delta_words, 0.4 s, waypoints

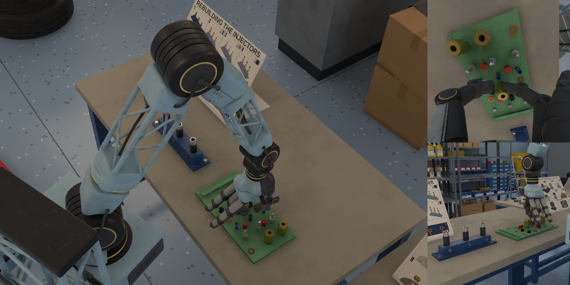R 116 1372 957, -3 100 -1, -97 -3 -24, 13, tips 0 -20 158, 30 123 158, 0 17 160, -30 123 158. Camera 1434, 0 74 67, 100 0 0

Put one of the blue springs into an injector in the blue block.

R left 1 down 24 near 1 tipaway 0 open 1t500500500i500502499m500500500r500502499
